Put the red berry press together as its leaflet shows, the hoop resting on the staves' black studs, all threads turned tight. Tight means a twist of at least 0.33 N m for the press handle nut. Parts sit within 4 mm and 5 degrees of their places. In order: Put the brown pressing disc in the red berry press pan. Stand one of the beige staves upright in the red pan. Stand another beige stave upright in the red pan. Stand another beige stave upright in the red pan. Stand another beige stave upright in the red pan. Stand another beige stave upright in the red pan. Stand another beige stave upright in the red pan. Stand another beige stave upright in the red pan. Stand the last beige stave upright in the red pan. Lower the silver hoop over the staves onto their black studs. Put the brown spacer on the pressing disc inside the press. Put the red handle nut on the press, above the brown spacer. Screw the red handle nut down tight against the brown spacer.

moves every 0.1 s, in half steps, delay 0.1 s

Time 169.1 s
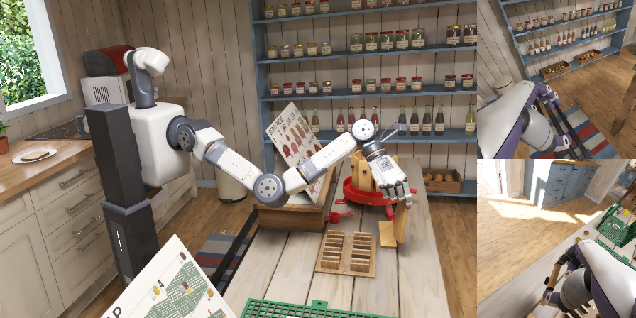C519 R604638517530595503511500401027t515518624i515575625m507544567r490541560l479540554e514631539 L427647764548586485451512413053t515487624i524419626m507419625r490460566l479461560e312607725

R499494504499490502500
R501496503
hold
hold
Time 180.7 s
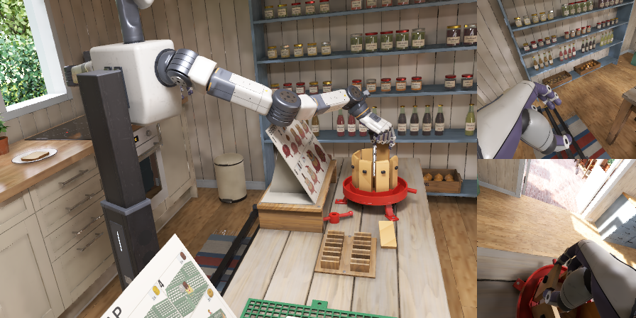C519 R624632619514598514575499434026t515519625i515575625m507545563r490543556l478542551e530578580 L427591764548586485451512413053t515487624i524419626m507419625r490460566l479461560e312550726

R499508497
R500512500
R500510500
R500506500
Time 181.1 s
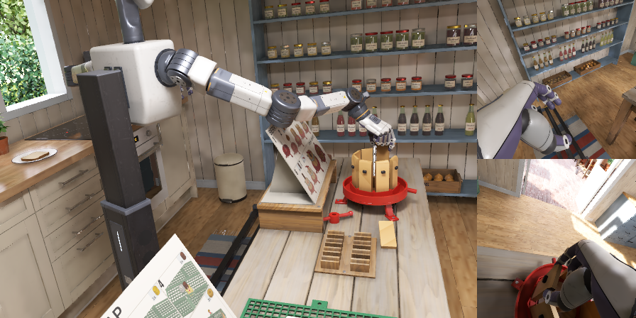C519 R624634618514598514575499434026t515519625i515575626m507545563r490543556l478542551e530578580 L427591764548586485451512413053t515487624i524419626m507419625r490460566l479461560e312550726

R500502500
hold
hold
R500510500
R500518500t501507499i501493499
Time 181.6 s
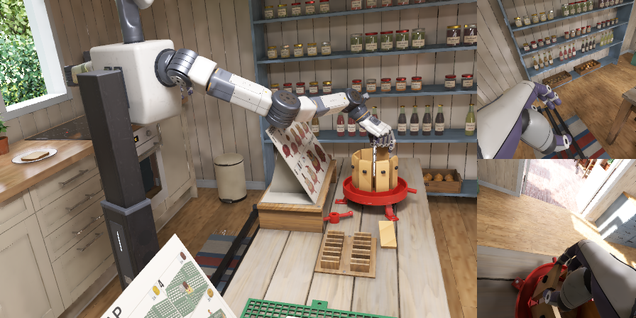C519 R624635618514598514575499434026t515519625i515575626m507545563r490543556l478542551e530579580 L427591764548586485451512413053t515487624i524419626m507419625r490460566l479461560e312550726

R498514499t500502500i500498500
Rt500499500i500501500
R498502499t499497500i500503500
Rt499497500
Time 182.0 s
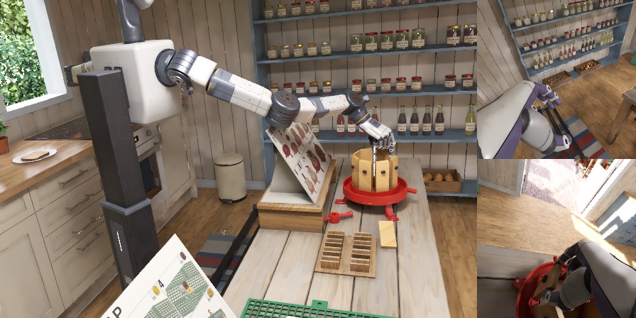C519 R624637618514598514575499434027t516518625i515576626m507545563r490543556l478542551e529579581 L427591764548586485451512413053t515487624i524419626m507419625r490460566l479461560e312550726

Rt499497500
Rt498497500i500501500
Rt498496500
R499498502t497496500
R500480500t497496500
